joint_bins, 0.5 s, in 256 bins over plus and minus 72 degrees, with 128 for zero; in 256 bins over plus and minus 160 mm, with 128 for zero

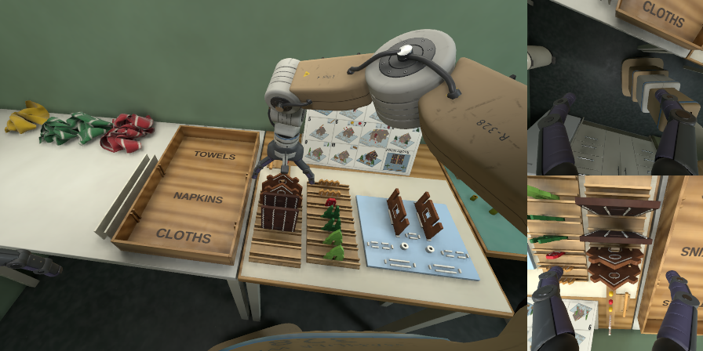R joints 95 3 -126 53 -63 24 77, 497 -186 155, 1 -1 -100, 38 92 -1, 126, tips 0 -84 140, 0 84 141. L joints 140 51 -129 133 -72 22 -104, 293 330 313, 0 0 -100, 0 -100 0, 121, tips 0 69 146, 0 -69 147. Torso joints 658. Base. Camera 92 -18 673, 63 -17 -76, -26 -97 0

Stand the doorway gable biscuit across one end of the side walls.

120 125 125 119 133 129 125 255 128 128 128 128 128 128 128 128 128 128 128 128 128 243 128 128 128 128 128 128 128 128 128 128
